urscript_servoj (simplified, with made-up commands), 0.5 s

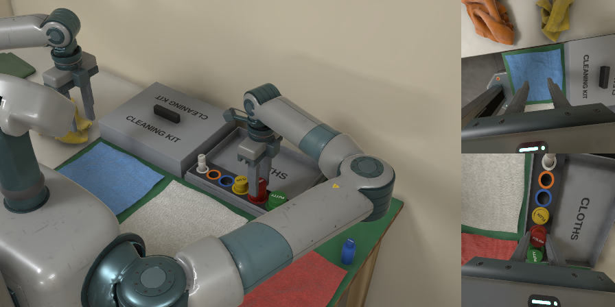R joints 91 24 -93 96 90 -88 -19, 616 -75 63, 0 0 -100, 100 0 0, 39. L joints 106 69 -89 129 105 -99 -29, 441 352 188, 0 -1 -100, 100 0 0, 49. Torso joints 619. Base. Camera -268 -618 1048, 62 44 -65, 58 -81 0
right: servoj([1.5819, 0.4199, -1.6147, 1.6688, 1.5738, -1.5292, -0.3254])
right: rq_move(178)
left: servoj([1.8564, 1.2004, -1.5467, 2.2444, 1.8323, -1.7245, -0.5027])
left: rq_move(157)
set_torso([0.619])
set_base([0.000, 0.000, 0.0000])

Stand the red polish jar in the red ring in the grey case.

right: servoj([1.5617, 0.4179, -1.6226, 1.6657, 1.5538, -1.5149, -0.3255])
right: rq_move(190)
set_base([0.000, 0.000, 0.0006])
